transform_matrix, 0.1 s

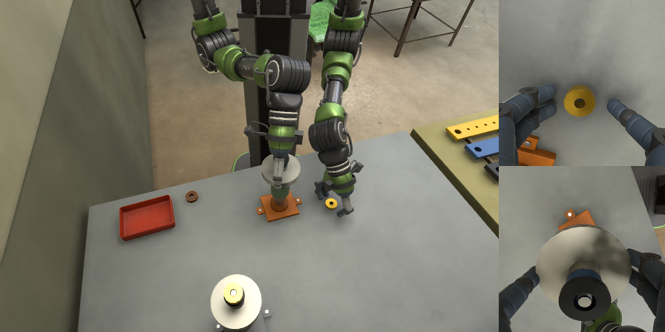R 496 79 189, -1 0 -100, -100 3 1, 86, tips 0 -51 145, 12 52 147, -12 53 147. L 477 232 19, 0 0 -100, 77 63 0, 56, tips 0 37 145, 12 -36 147, -12 -36 146. Base. Camera 951 104 776, -61 -14 -78, -15 99 -6
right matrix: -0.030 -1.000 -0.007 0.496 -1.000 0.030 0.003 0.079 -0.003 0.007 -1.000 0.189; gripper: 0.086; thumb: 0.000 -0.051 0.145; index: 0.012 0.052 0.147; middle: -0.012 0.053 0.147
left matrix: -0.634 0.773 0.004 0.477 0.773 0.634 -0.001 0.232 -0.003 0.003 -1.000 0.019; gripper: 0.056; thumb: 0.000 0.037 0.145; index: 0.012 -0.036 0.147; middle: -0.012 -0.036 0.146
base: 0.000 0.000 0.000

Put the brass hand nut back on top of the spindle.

right matrix: -0.030 -1.000 -0.006 0.496 -1.000 0.030 0.004 0.079 -0.004 0.006 -1.000 0.172; gripper: 0.071; thumb: 0.000 -0.009 0.136; index: 0.012 0.017 0.143; middle: -0.012 0.016 0.143
left matrix: -0.634 0.773 0.004 0.477 0.773 0.634 -0.001 0.232 -0.003 0.003 -1.000 0.020; thumb: 0.000 0.038 0.145; index: 0.012 -0.036 0.146
